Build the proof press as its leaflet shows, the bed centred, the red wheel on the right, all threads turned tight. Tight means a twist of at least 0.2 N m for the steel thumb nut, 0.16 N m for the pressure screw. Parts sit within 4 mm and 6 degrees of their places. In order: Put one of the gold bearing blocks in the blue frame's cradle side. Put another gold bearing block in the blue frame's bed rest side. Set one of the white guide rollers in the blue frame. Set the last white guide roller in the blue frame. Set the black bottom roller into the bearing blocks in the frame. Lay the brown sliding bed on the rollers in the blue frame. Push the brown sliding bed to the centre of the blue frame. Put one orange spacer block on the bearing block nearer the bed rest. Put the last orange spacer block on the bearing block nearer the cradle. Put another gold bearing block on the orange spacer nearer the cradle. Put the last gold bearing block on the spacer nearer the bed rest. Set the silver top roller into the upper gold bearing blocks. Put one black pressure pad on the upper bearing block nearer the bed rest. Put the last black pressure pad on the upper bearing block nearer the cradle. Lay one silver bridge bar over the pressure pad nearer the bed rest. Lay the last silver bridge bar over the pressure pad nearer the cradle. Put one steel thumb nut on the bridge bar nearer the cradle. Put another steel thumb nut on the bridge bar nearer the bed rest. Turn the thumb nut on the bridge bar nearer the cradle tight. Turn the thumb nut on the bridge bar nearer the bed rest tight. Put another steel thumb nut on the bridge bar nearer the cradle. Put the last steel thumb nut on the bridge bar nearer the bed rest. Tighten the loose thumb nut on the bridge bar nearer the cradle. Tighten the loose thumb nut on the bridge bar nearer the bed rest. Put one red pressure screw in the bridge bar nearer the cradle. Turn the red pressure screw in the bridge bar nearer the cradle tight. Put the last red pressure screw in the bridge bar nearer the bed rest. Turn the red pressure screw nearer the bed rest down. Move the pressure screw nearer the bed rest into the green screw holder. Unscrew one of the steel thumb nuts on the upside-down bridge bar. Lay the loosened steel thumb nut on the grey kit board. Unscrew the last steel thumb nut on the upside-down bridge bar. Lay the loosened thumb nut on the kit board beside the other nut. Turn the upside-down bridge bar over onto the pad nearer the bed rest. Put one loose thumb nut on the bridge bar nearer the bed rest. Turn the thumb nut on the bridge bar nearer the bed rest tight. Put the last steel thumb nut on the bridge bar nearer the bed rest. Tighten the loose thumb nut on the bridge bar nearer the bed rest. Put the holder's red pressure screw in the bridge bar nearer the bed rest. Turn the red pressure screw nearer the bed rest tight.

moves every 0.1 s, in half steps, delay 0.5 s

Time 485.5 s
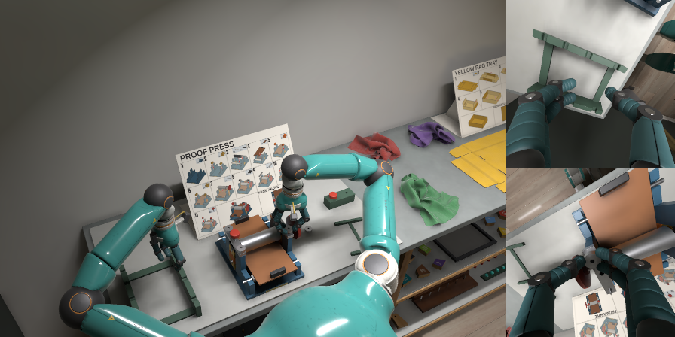C539 R528755491500600499400500494014t500484644i512515646m488516646e595721515 L443750456501600500571499430042t500530646i512471646m488471646e410712393

R558522527500578500500t500515494i500487494
R559528530500578500500
R559534530500580500500
R552542525500580500500
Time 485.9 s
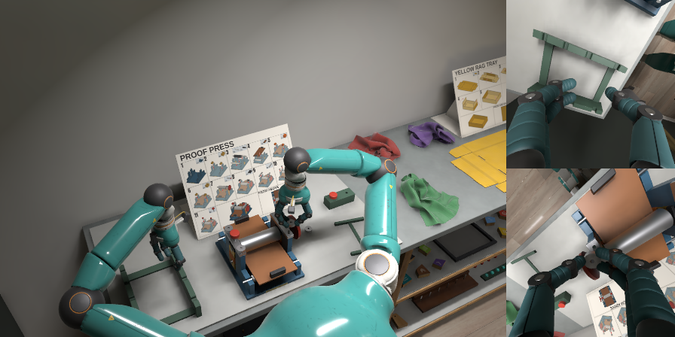C539 R531749492500600499402500520014t500484644i512515646m488516646e598718513 L443750456501600500571499430042t500530646i512471646m488471646e410712393

R545548521500578500500
R535552519502578501500
R528556515502578501500
R522562510500578500500
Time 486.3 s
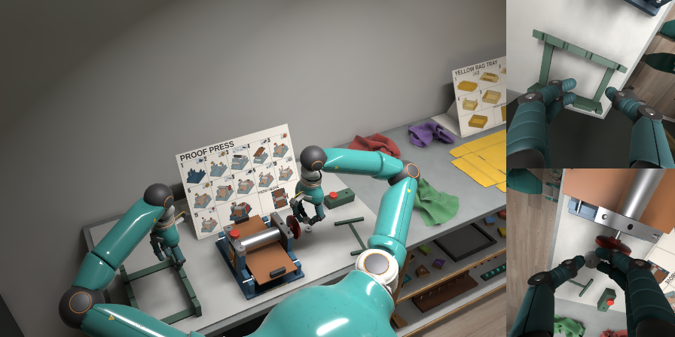C539 R544753499500600500431500572015t500483644i512515646m488515646e614718508 L443750456501600500571499430042t500530646i512471646m488471646e410712393

R516566508500580500500t500517492i500486494
R510570507502580501500
R505572503501572503500t500520491i500484494m500484494
R502566501499544502500t500522489i500482492m500482492
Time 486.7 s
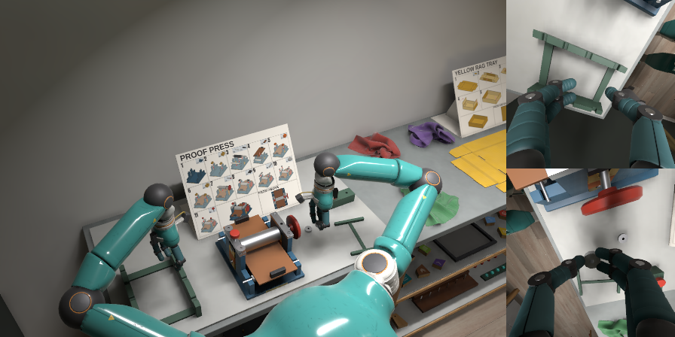C539 R554763504500600500485500599015t500483644i512515645m488515646e627719500 L443750456501600500571499430042t500530646i512471646m488471646e410712393

R500554500500516500500t500524488i500481491m500481491
R500530500t500521489i500482492m500483492
R500510500t500515494i500487495m500488495
hold
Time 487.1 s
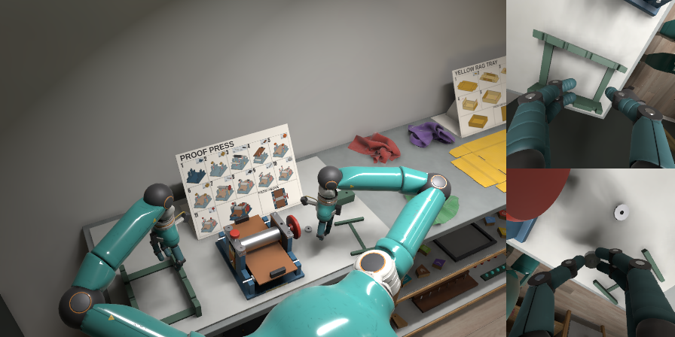C539 R558778506501600500544500590014t500484644i512515645m488515646e632721497 L443750456501600500571499430042t500530646i512471646m488471646e410712393

Rt500516493m500487495
Rt500512495i500490496m500490496 L505500503500498500500t500497500i500503501m500503501
Rt500504498i500496499m500497499 L531496515500488500500t500494499i500503500m500503500
Rt500499500i500501500m500501500 L560490528500476500500t500497500m500502500
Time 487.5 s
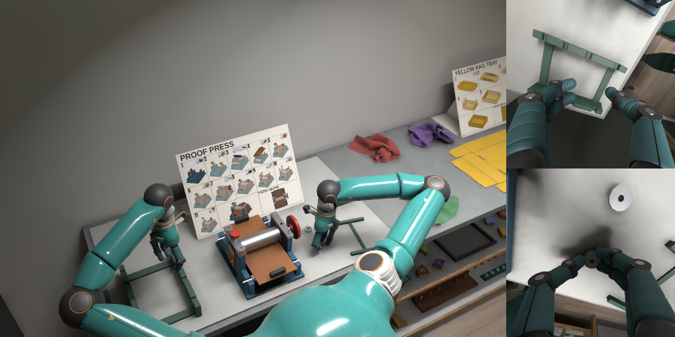C539 R558790506500600500561500579014t500484644i512515645m488515645e632723498 L443750456501600500571499430042t500530646i512471646m488471646e410712393

Rt500498500i500502500m500502500 L587486541500466500500t500494498i500505499m500504499
Rt500498500i500503500m500503500 L603484549500460500500t500501500i500501500m500501500e548468576
Rt500497500i500504500m500504500e499492497 L610484552500458500500i500499500e561464582
R500492500t500493500i500509500m500508500 L611484550500456500500e569466579
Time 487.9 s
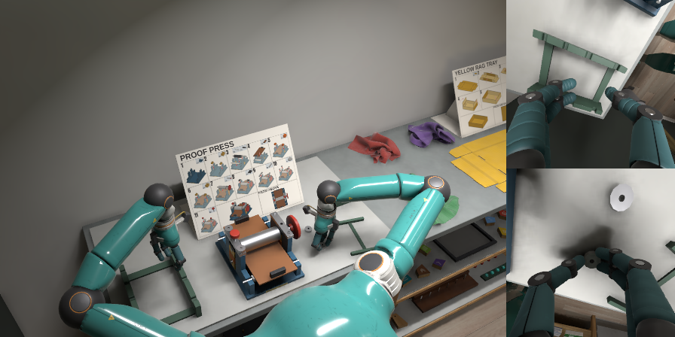C539 R558790506500600500561500579015t500483644i512515646m488515646e632723498 L444750456501600500572499430041t500530646i512472646m488471646e410712393

R503460504500502500500t500494501 L611484550500456500500e576468573
R507428508500508500500m500505501 L610484552502456501500
R515402520500520500500t500496501i500504501m500504501 L610484552502456501500
R522390533500530500500 L610482552500456500500
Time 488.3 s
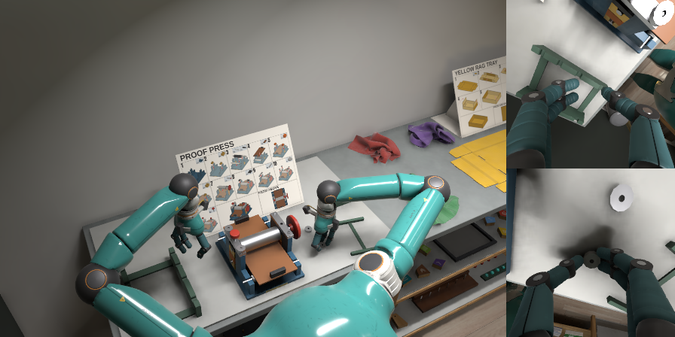C539 R558790506500600500561500579021t500480644i512518646m488518646e632723498 L464747466501600500588499452033t500525645i512476646m488475646e422705412

R527390537500534500500t500497500 L610486552501456498500
R528396535500532500500i500501500 L608490551503456499500e608482542
R520418527500524500500 L606508548502450501500e611490537
R512446517500516500500 L599528544502448501500
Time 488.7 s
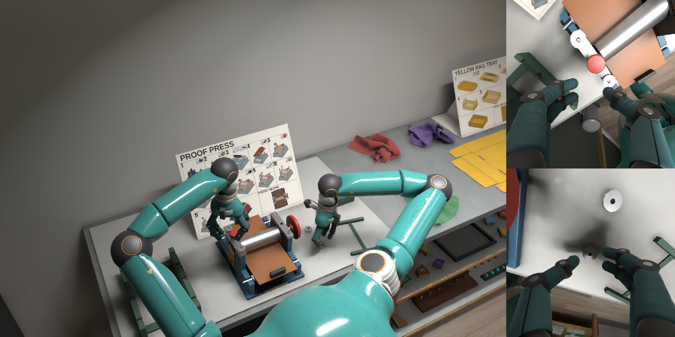C539 R559778507500600500564500577034t500474645i512525646m488526646e633720495 L489743478500600500599500484036t500527645i512474646m488474646e440699428

R506474510 L563546530501460498500
L524552514501476498500
L503534504503488499500
hold
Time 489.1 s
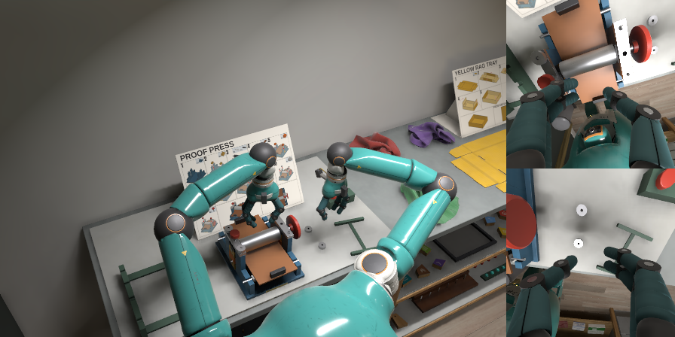C539 R564757514500600500579500561039t500471645i512527647m488527647e634718494 L510740488501600500599499514036t500527645i512474646m488474646e458696437

R500500500500502500500 L498500499500500500500
hold
L500502500
hold
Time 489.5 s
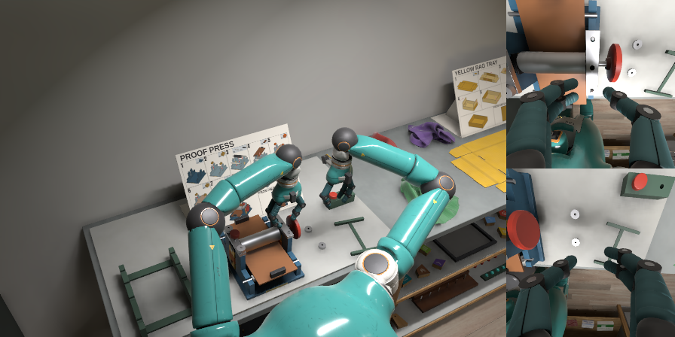C539 R566750517500600500584500555039t500471645i512528647m488527647e633717495 L525749495500600500590500543036t500527645i512474646m488474646e473699442

hold
R500502500
hold
R500502500
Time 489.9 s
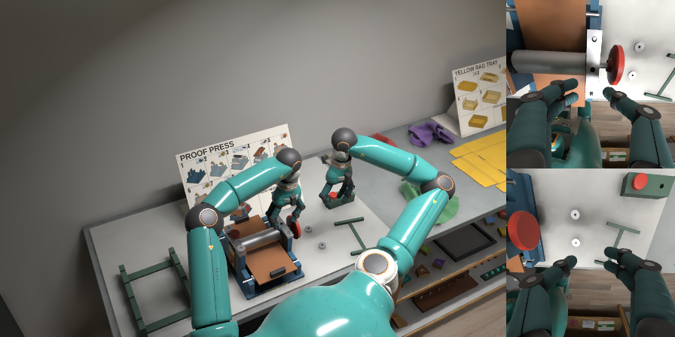C539 R566750517500600500584500554039t500471645i512528647m488527647e633717495 L525751495500600501590499544036t500527645i512474646m488474646e472699443

hold
hold
L503516499
L504534497499498502500
L503538499
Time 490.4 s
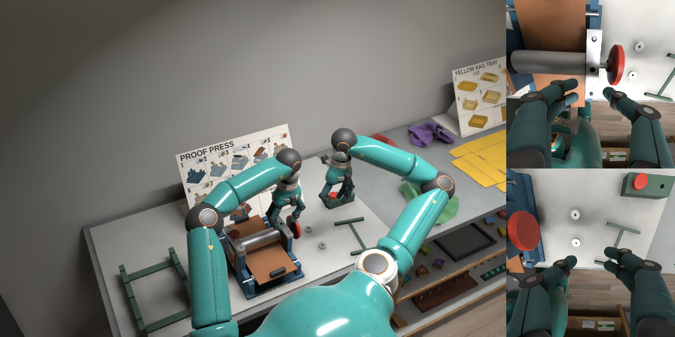C539 R566750517500600500584500554039t500471645i512528647m488527647e633717495 L525751495500600501590499544036t500527645i512474646m488474646e472699443

L502530501
L501518498
hold
L500500500
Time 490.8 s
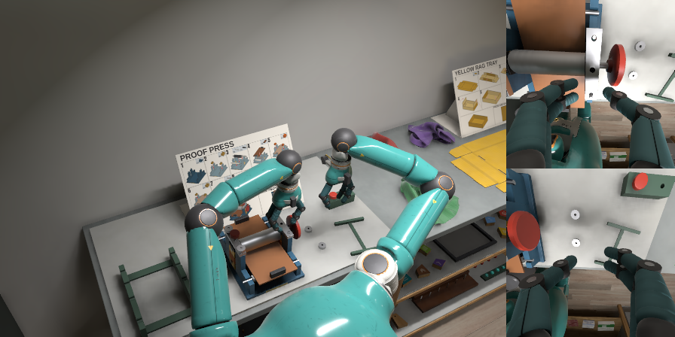C539 R566750517500600500584500554039t500471645i512528647m488527647e633717495 L525753495500600501590500544036t500527645i512474646m488474646e472700443

Lt500496500i500504500m500504500
Lt500488500i500511500m500511500
Li500511500m500511500
Lt500497499i500503499m500503499
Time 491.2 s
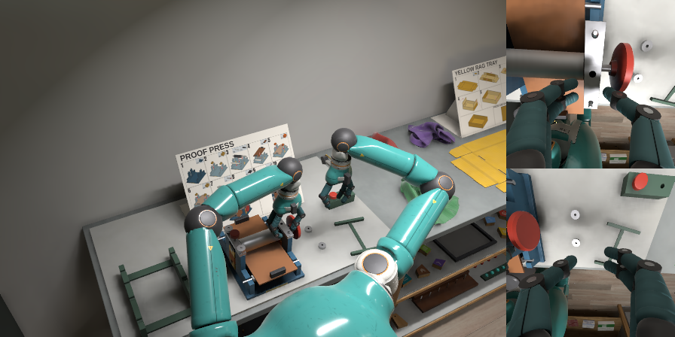C539 R566750517500600500584500554039t500471645i512528647m488527647e633717495 L526759495500600500589500545036t500527645i512474646m488474646e471703444

Lt500490495i500507497m500507497
Lt500482491i500513494m500513494
Lt500476488i500517493m500518493
Lt500476488i500518493m500519492
Lt500475488i500519493m500520492
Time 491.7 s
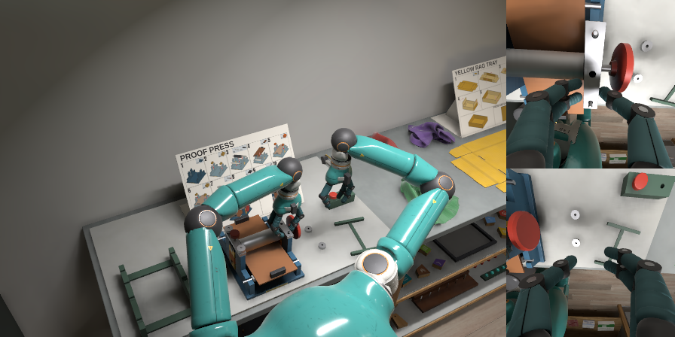C539 R566750517500600500584500554039t500471645i512528647m488527647e633717495 L526759495500600500589500545019t500518646i512482647m488482647e471703444

hold
Li500519492
hold
hold
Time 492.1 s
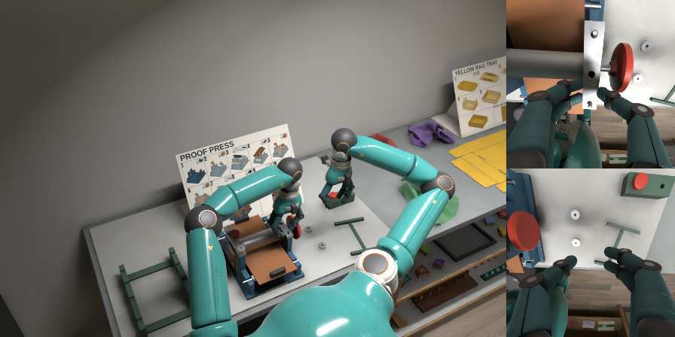C539 R566750517500600500584500554039t500471645i512528647m488527647e633717495 L526759495500600500589500545016t500517644i512483645m488483645e471703444

L500498500
L500496500
L500492500
L500490500
L500492500
hold
